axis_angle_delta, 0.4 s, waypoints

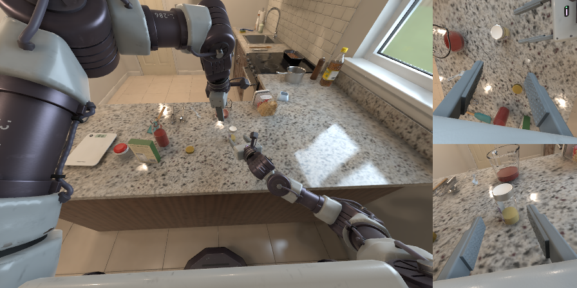R 621 -128 82, 92 23 -31, 24 -97 0, 66. L 611 -51 253, 29 -14 -95, -92 22 -31, 65. Camera 135 -5 598, 66 -3 -75, -4 -100 0

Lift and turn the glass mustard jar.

right position: 6.7 1.6 -3.9
left position: 0.0 0.0 -0.1; rotation: 0.28 -0.15 -0.95 18.4
